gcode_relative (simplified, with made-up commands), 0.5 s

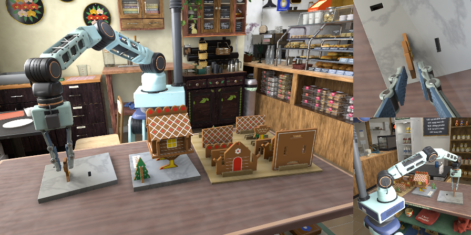R 649 -236 88, 0 0 -100, -38 92 0, 22. Base. Camera 1284 114 427, -95 0 -31, 1 100 -4

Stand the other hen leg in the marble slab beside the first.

G91 G1 X-25.0 Y29.2 Z45.5 A0.0 B-0.1 C-5.2 S22.4
